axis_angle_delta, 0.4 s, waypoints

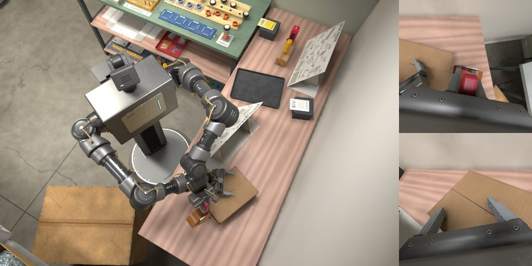R 593 173 899, 55 61 -57, 75 -67 0, 99. L 626 -28 1074, 47 -14 -87, 0 -99 16, 22. Base. Camera 753 -124 2342, -32 22 -92, 60 80 -2

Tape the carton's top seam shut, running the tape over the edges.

right position: 0.0 -0.1 -0.8; rotation: -0.77 0.64 0.09 1.4
left position: 0.3 0.5 0.0; rotation: 0.83 0.56 0.02 1.4; gripper: 0.1
base: 0.0 0.0 0.0
